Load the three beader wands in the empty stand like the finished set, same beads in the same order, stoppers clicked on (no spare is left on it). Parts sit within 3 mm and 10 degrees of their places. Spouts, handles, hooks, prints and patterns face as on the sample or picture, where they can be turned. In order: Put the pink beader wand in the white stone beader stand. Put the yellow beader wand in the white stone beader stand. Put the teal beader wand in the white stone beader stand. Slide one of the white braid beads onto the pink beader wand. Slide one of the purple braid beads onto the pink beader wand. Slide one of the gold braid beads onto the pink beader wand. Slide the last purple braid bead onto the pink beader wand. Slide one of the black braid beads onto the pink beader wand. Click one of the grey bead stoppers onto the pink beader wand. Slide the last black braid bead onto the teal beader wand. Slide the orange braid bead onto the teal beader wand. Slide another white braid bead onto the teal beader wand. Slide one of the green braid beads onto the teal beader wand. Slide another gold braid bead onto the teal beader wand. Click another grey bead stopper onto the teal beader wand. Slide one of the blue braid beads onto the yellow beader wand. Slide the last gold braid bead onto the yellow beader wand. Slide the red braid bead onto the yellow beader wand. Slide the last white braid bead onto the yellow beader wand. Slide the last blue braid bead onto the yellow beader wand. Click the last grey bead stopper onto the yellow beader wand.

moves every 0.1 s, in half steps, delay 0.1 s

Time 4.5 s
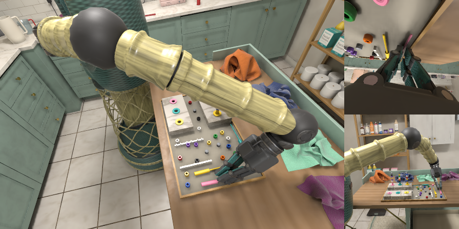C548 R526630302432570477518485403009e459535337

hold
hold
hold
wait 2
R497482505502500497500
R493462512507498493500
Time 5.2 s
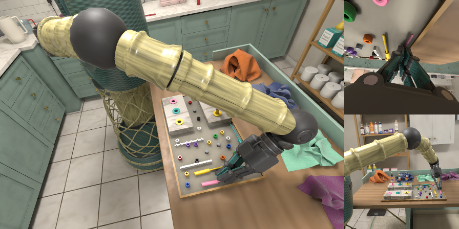C548 R526630302433570477518486403003e459536337

R485452524514496485500
R478456538523494479500
R474460550525492475500
R470466555526492474500
R468470558526492474500
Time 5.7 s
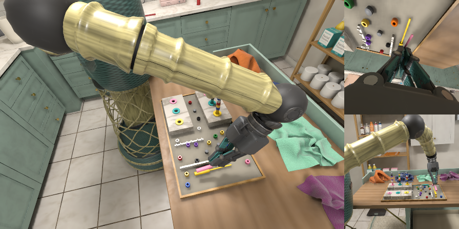C548 R521619311447584486523498403003e444521330

R468474558526492474500
R467476560526492474500
R467480560524490473500
R467482560523490472500
R466484561523490472500
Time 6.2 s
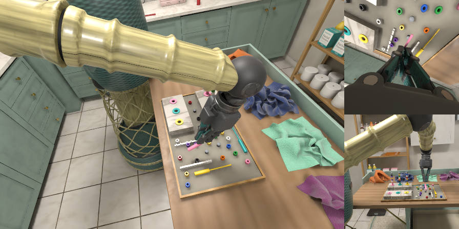C548 R512612327471596502533512406003e419512320

R466486561523490472500
R466488561523490472500
R466490561521488471500
R466490561521488471500
R466490561518490471500
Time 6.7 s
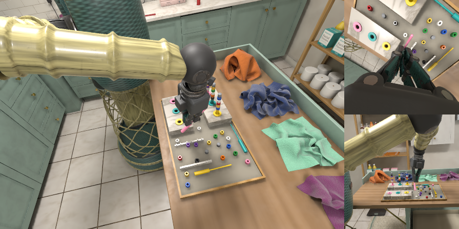C548 R503608344496598518547518413003e394514311

R466492561519490470500
R466494561517488468500
R466494559517488468500
R466494561517490468500
R465498563516490467500
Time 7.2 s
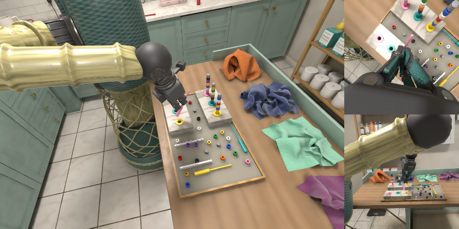C548 R493606360522592534560515422003e371523305

R465498563514490466500
R466502561514490466500
R469506561513490468500
R470512555512492470500
R481518538509494478500
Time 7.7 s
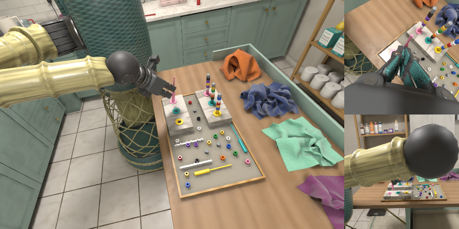C548 R484606377544577547570503429003e352537302

R490520520506496487500
R497512508503498495500
R498504503501500498500
R499500502
hold
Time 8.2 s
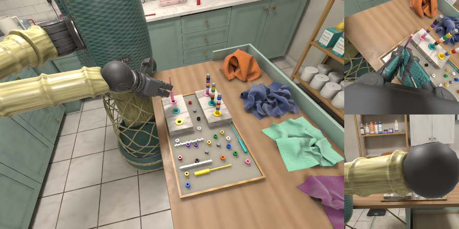C548 R482609381550570551572500430003e345545302

R503502499
R502512501498500499500
R499522502498500496500
R499532502
R500536500
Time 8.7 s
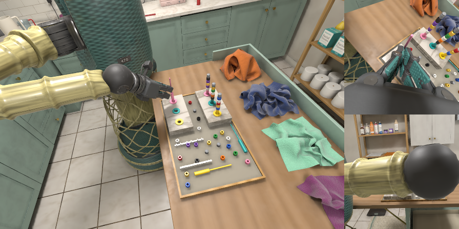C548 R482612381551570550572498430003e346546302

R500528500
R500516500
R502506501
R502502501
hold
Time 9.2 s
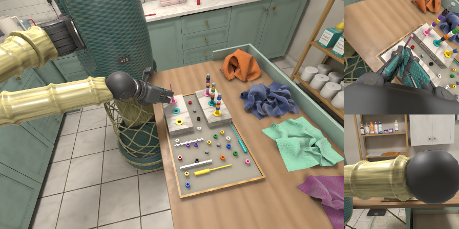C548 R482617381551570550572498430003e346549301

hold
R500500500499500502510
R500500500499500502509
hold
hold
hold
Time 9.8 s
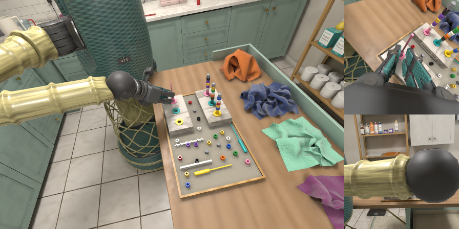C548 R482618381551570550572498430015e347548301

hold
hold
hold
R502476501
R502450501
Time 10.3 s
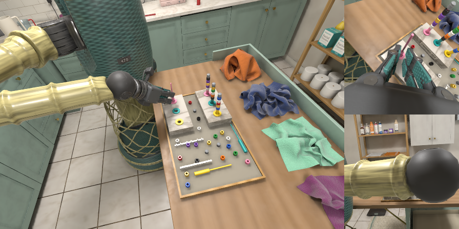C548 R482617381551571550572498430015e347548301

R501432503496502510500
R501426503493504522500
R507414500491506530500
R509406496490508534500
R517410480489508536500
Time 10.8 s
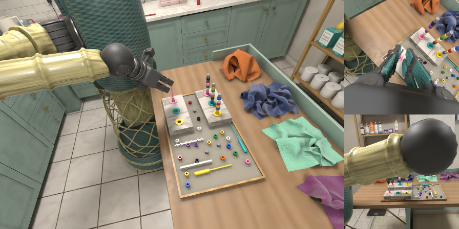C548 R482599381542579545569504428015e351531304

R526424459487508536500
R538454436487510536500
R544486422486510534500
R545514417486510534500
R545530417483510534500
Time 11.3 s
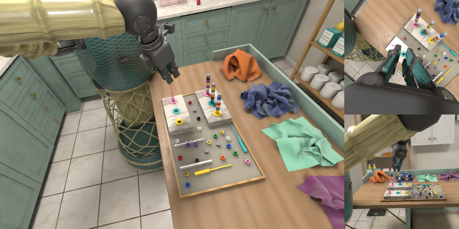C548 R490583368517593532559517421015e367511310

R546540420481510533500
R543546423481512533500
R541550424480512532500
R540554426478510531500
R541556427478510531500
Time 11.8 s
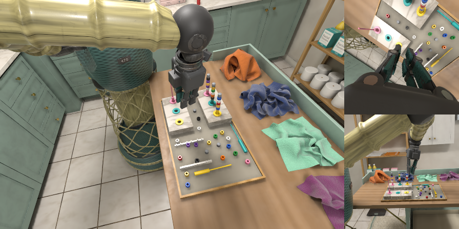C548 R502594347489598517545520413015e393506314

R541556427478512531500e608506530
R540556426476510530500
R539558427476510530500
R539560427476510530500
R539560427475508529500
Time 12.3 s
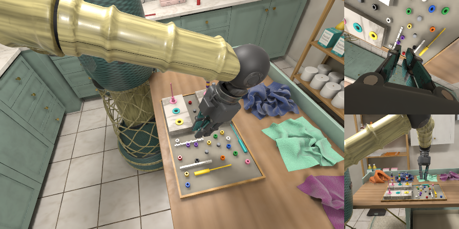C548 R512608327462592501531514406015e422510322

R536556435477506526500
R531550444479506522500
R519540462483504515500
R509532482487502509500
R503516492492500505500
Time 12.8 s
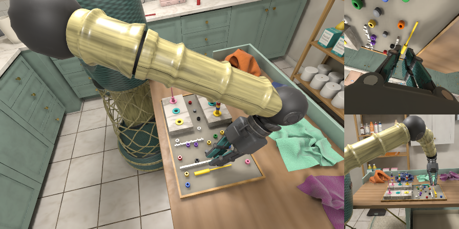C548 R521622311442581489522503403015e445524330

R501506498
R500502500
hold
R500502500
R500514500
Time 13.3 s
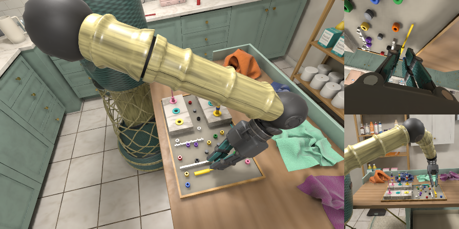C548 R522624310440579487522500402015e448526331

R502526501
R503528499
R501522498
R500516500
R499510502
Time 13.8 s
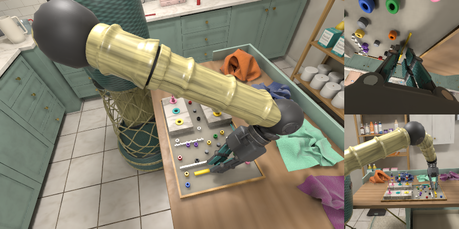C548 R522630310440579486522500402015e449529330

hold
R500500500
R500500500500500500492
R500500500500500500485
hold
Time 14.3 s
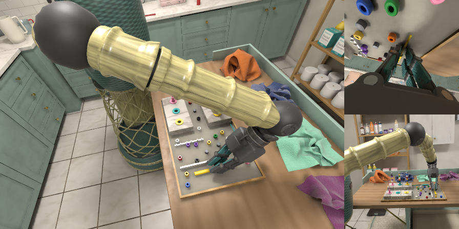C548 R522631310440579486522500402007e449530330

hold
hold
hold
R498484503502500497500
R497468505505498492500
R490458508511498483500
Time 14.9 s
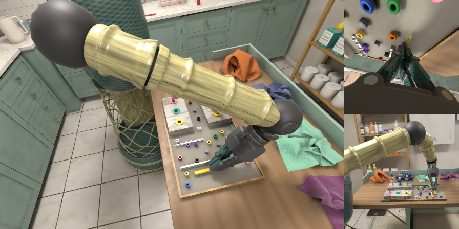C548 R522629311442580487522501403003e448529330

R486460515516496475500
R480462521519496470500
R477464526519496470500
R476468530519494470500
R474472533520494468500e405478464
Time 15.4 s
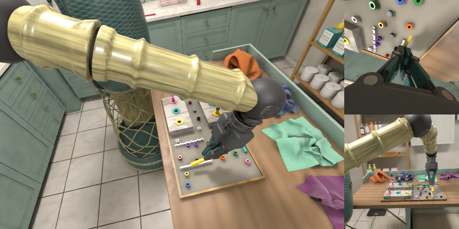C548 R517618316464593498528508404003e429518321

R473476532520494468500
R472478534517494468500
R472484537517494468500
R470486536517494468500
R470488536519494467500
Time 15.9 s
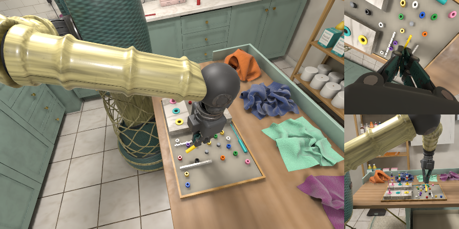C548 R510612325492599512537514408003e402515312

R470490536517494466500
R470492536516494467500
R469490537516494467500
R471492539514494466500
R469494537514494466500
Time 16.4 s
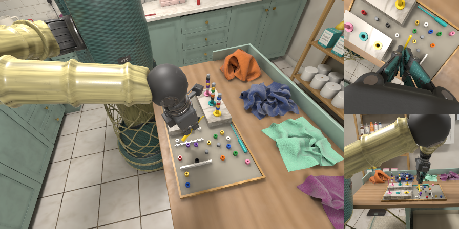C548 R501609335522594526547513413003e375523305

R469494537514494466500
R471496539514494466500
R471498539513494464500
R471498539512494465500
R471500539512494465500
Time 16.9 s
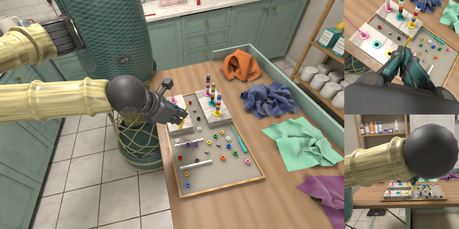C548 R493608345548579538555507417003e351537302

R472504537511496467500
R477508528510496473500
R486510519507498481500
hold
R501502503
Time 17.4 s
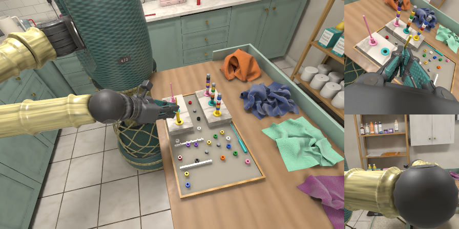C548 R487609353564561546558500419003e333553304

hold
hold
R500512500498500499500
R501524503
R501532503
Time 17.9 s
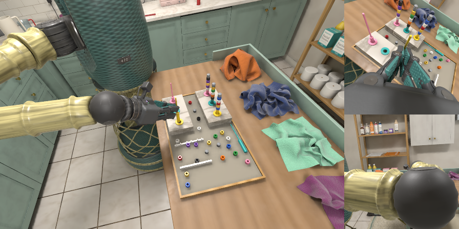C548 R487611353565561545558499419003e333554304

R502534501
R501528498
R500518500
R500508500
hold
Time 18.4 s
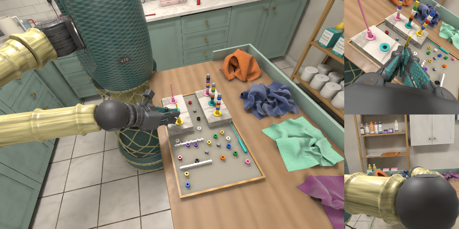C548 R488617353565561545558499419003e334558303

hold
R500500500500500500500
hold
R502500501
hold
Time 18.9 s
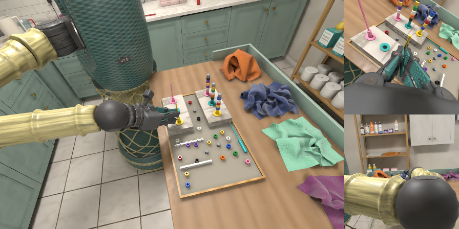C548 R487617353565561546558499419003e333559303

R502500501500500500510
R500500500500500500509
hold
hold
hold
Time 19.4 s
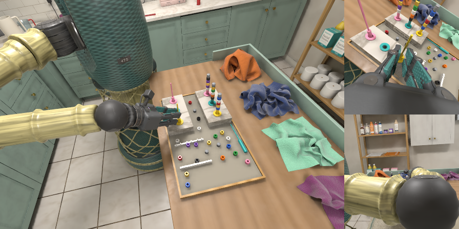C548 R488617353565561546558499419015e334559303

hold
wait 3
R502478501
R501456503499500502500
R501446503500506507500
R501444503503512514500
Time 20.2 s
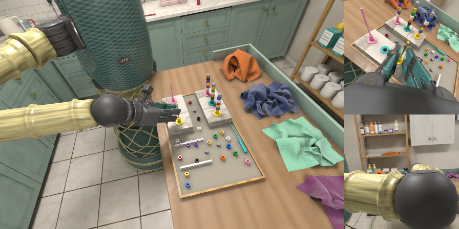C548 R487611353565562545558499418015e333556303

R502440501507520519500
R502436501509524522494
R502434504507526523500
R504434505507528523500
R505434503507528523500
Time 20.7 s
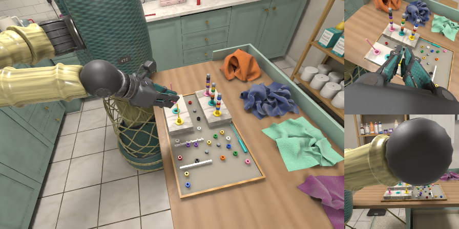C548 R488594354561571536538514409008e336534306

R509434501506528520500
R518438497506530520500
R529444495506530520500
R544464490505530518500
R553486486505532518500
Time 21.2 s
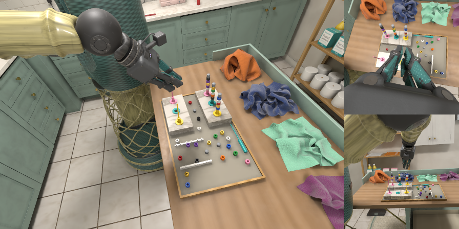C548 R493578353554580525507525403008e344510313

R557508484504532517500
R556524486502532515500e586436528
R552534488503534514500
R550540489501534513500
R548542488501534513500
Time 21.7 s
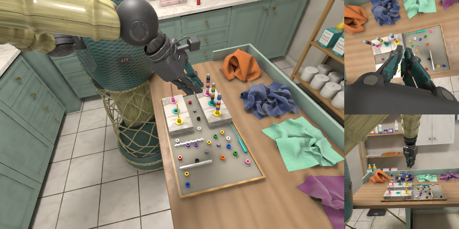C548 R508583349547587512473527408008e366493320

R545544488500536512500
R544546490499536509500
R543546492499534509500
R543548492499534509500
R542548489499536509500
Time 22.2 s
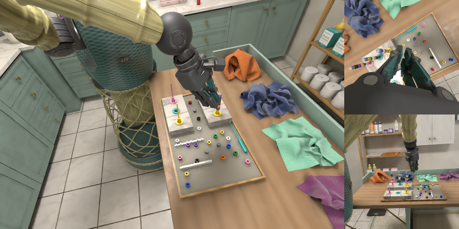C548 R520595346539592499442524422008e391482330

R543546492497536508500e602472564
R543546492497536505500
R541548491495536504500
R542548489495536504500
R542548489496536502500
